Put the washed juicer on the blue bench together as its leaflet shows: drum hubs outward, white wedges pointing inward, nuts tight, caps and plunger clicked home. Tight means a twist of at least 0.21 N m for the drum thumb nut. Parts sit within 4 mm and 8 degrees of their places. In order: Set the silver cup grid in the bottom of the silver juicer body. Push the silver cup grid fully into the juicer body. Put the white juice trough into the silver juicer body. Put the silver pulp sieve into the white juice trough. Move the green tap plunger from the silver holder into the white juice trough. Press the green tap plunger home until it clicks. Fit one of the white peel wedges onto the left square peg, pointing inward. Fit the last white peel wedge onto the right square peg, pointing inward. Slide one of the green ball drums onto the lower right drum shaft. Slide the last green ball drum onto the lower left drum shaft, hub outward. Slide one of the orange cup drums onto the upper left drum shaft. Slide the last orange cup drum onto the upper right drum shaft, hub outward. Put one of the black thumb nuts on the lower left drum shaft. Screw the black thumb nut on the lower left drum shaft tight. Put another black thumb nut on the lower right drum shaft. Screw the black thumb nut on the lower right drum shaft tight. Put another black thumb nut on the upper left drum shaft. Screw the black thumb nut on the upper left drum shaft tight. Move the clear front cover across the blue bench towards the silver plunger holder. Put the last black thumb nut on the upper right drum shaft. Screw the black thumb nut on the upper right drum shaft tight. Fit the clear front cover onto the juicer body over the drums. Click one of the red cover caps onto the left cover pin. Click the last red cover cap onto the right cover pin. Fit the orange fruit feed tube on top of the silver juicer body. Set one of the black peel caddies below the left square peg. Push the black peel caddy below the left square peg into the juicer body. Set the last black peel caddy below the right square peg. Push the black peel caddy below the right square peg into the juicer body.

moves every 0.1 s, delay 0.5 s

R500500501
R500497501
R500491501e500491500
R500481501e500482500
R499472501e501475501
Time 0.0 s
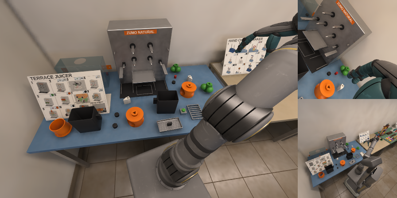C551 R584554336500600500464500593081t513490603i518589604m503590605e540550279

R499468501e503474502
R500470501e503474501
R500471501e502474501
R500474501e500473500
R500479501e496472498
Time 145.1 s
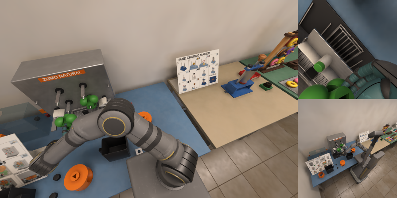C551 R399638314462500592501600500032t513517605i518561605m503562605e479573290

R498499509
R498499510
R497499510
R497499510
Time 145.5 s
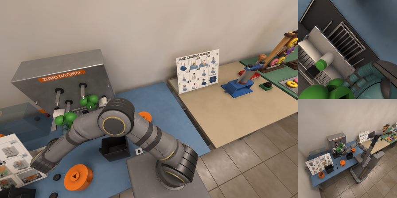C551 R398638315462500592499600500032t513517605i518561605m503562605e479573291

R497499510
hold
R500499504
hold
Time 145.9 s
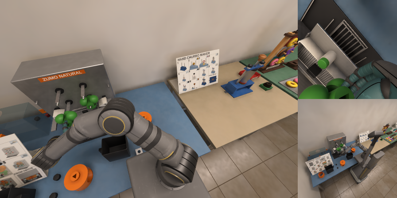C551 R398638318462500592500600500032t513517605i518561605m503562605e479574291

hold
R498499510
R494499519
R491499527
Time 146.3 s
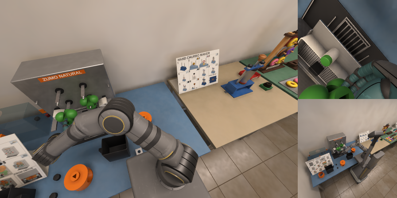C551 R396638321462500592499600500032t513517605i518561605m503562605e479574292

R490499528
R491499529
R491499528
R493499522
R496498514
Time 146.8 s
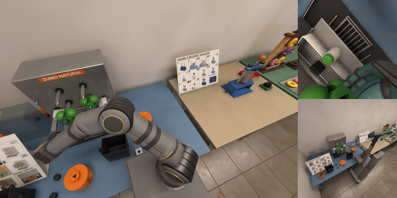C551 R396638323462499592499600500032t513517605i518561605m503562605e478575293

R498499508
R500499505
hold
hold
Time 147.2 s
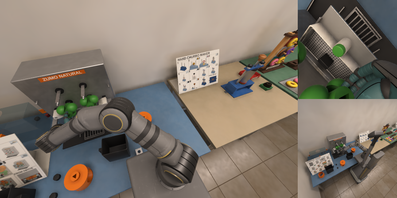C551 R392639332462500592500600500032t513517605i518561605m503562605e477578295

R501499502t500521494i500487497m501491497
R501499501t500507499i500495499m500497499
Rt500499500i500501500m500501500
Rt500499500m500501500
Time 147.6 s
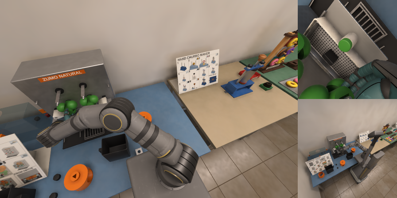C551 R391639336462500592499600500032t513517605i518561605m503562605e477579296

Rt500498500i500502500m500501500
Rt500498500i500502500m500502500
Rt500494500i500505500m500505500
R501500500t500491500i500509500m501511500
Rt500493500i500507500m501512500
R501501500t501497500i500507500m501511500
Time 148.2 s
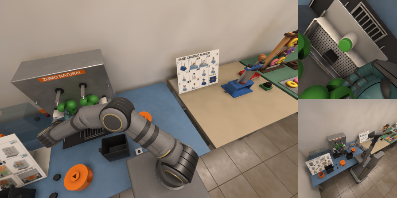C551 R391638336462499592499600500036t512515605i518563605m502564605e477579296

R503500496i500502500m501504500
R505499489i499500500m500496500e502497500
R507499485i500499500
R507500484m500496500
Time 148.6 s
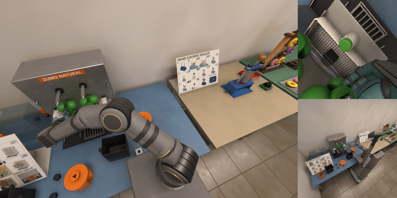C551 R391638336462499592499600500048t512508605i518569606m503569605e477579296

R506500489
hold
hold
hold
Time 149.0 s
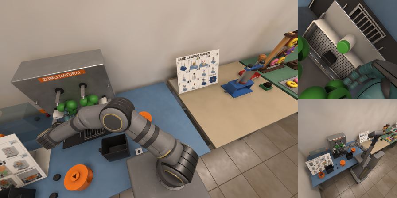C551 R392638334462499592499600501054t513507605i518572606m503575605e477579296

hold
B498503500
B493511500
B486522500
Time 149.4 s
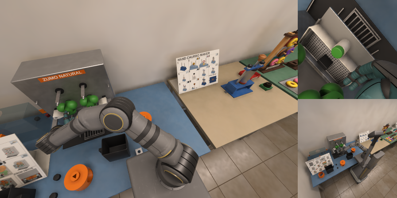C551 R393639330462499592499600501052t513507605i518572606m504572605e478577295

B479533499
B474543499
B470549499
B468551499
B468551499
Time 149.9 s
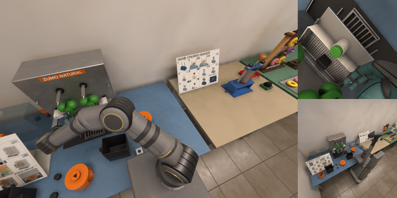C551 R393639330462499592499600500052t513507605i518572606m504572605e477577294

B470548499
B474542500
B479533500
B486523500
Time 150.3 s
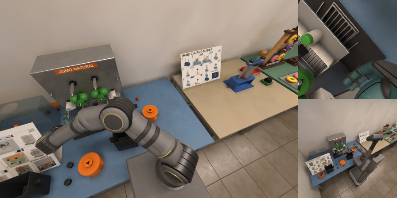C551 R393639330462499592499600500052t513507605i518572606m504572605e478577295

B493511500
hold
hold
hold
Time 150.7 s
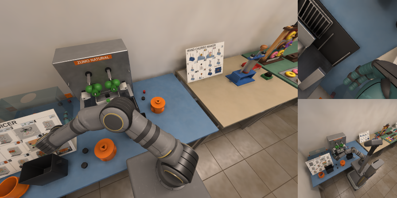C551 R393639330462499592499600501052t513507605i518572606m504572605e478577296

R499500499
hold
hold
R510501491491498494500t500498500i500502500m500502500
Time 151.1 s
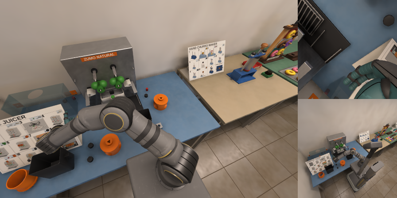C551 R393639330462499592499600500052t513507605i518572606m504572605e478577296

R520502481482496488500t500497500i500503500m500503500
R530504476475494483500
R536506477472493481500m500501500
R539508480471493481500
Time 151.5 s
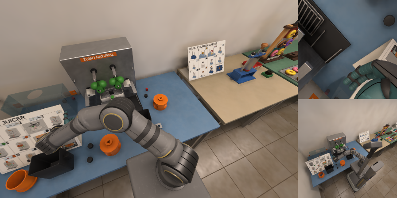C551 R393639330462499592499600500052t513507605i518572606m504572605e478577295

R541510482470493481500
R542511483470493480500
R542512485470493480500e521504527
R542514487470493480500
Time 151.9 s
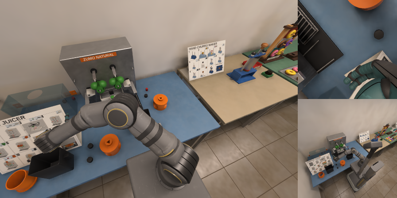C551 R398640325459517590510598486057t513505605i518574606m504574605e482573297

R542516489470493480500
R542517491470492480500
R540518492470492480500
R539519494470493480500
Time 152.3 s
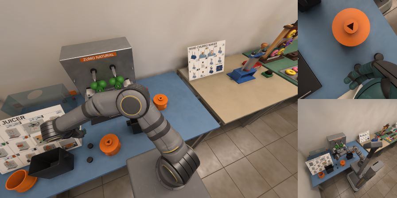C551 R411645318461553575532584457058t513504605i518575606m504575605e490569303

R536521495470493480500
R531524496471493480500
R525525497472493481500
R517519499480495487500
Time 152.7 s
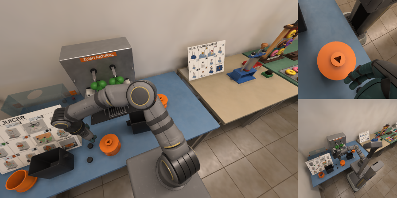C551 R424651313471582550553557437058t513504605i518575606m504575605e496573312

R509511500
hold
R502501500499500499500
hold
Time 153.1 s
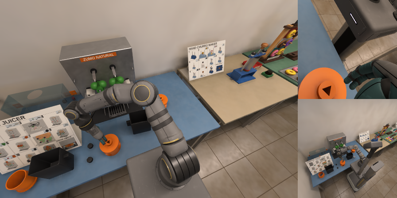C551 R437658310489598518568521429058t513504605i518575606m504575605e496582320

hold
R500511500500504500500
R500524500500506500500
R500531500500506500500
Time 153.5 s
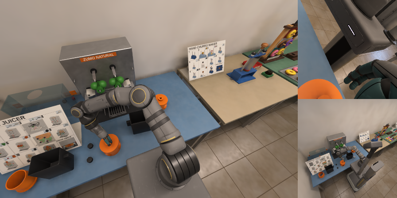C551 R441663309499600500572500431058t513504605i518575606m504575605e494590323

R501531501500504500500
R501525500
R501519501
R501511500
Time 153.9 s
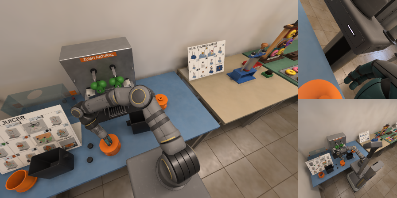C551 R441664309500600500571500430058t513504605i518575606m504575605e494590323

hold
hold
hold
Rt500502500i500498500m500497500
